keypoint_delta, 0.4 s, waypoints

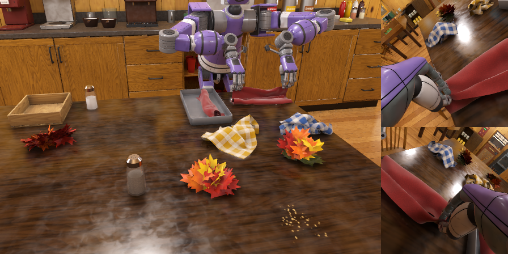R 225 452 1354, 1 100 -3, 23 -3 -97, 0, tips 16 44 122, 20 57 124, 4 59 125, -12 55 122. L 448 445 1359, 0 100 -1, -13 1 99, 0, tips 16 -42 123, 21 -56 125, 4 -54 124, -13 -50 122. Base. Camera 1258, 0 44 90, 100 0 0

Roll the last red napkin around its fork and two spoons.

R501490481502500494502499494t501510496i500493498m500497498r500501500 L501499494500500499500500499t501487494i499511496m500504498r500500500 B500500500
